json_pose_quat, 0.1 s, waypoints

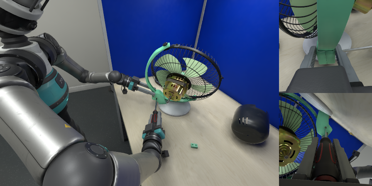R 444 -122 68, 46 88 -11, -78 33 -54, 30. L 495 36 90, 84 -42 -35, -45 -90 0, 38. Camera 256 -515 507, 22 78 -58, 95 -30 -3
{"right": {"position": [0.444, -0.122, 0.068], "rotation": [0.644, -0.551, 0.502, 0.173], "gripper": 0.030}, "left": {"position": [0.495, 0.036, 0.090], "rotation": [0.129, 0.799, -0.189, 0.555], "gripper": 0.038}}

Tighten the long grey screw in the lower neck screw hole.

{"right": {"position": [0.436, -0.135, 0.072], "rotation": [0.656, -0.586, 0.459, 0.124], "gripper": 0.000}, "left": {"position": [0.494, 0.034, 0.090], "rotation": [0.137, 0.795, -0.195, 0.557], "gripper": 0.026}}
